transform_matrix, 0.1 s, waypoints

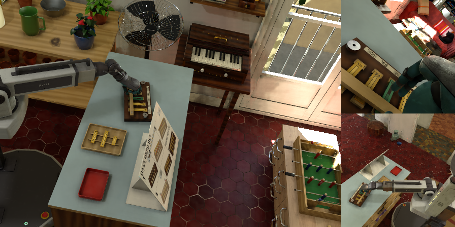R 663 236 83, 0 0 -100, 100 4 0, 33, tips 15 23 122, 24 71 122, 6 72 123, -8 32 78, -18 32 70. Base. Camera 588 -1172 1584, 14 64 -75, 99 -5 14
matrix: -0.038 0.999 0.002 0.663 0.999 0.038 -0.004 0.236 -0.004 0.002 -1.000 0.083; gripper: 0.033; thumb: 0.015 0.023 0.122; index: 0.024 0.071 0.122; middle: 0.006 0.072 0.123; ring: -0.008 0.032 0.078; little: -0.018 0.032 0.070
base: 0.000 0.000 0.000

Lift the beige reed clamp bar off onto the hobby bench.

matrix: -0.043 0.999 -0.003 0.663 0.999 0.043 -0.006 0.237 -0.006 -0.004 -1.000 0.056; ring: -0.008 0.031 0.078; little: -0.017 0.033 0.071
base: 0.000 0.001 0.000
